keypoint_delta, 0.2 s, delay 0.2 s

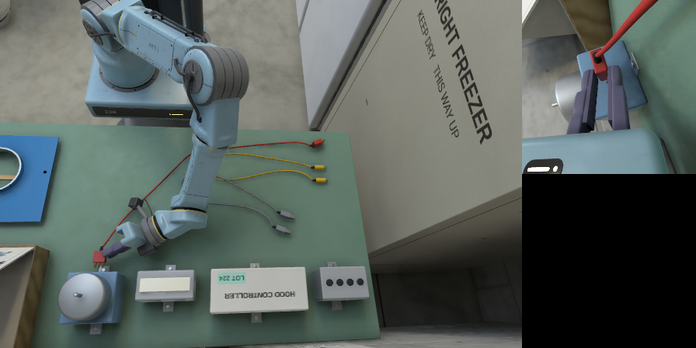R -239 815 140, -86 21 -46, 19 98 9, 12. Camera 1653, 11 91 39, 99 -12 0

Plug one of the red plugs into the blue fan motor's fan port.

R500501495503512500499488498
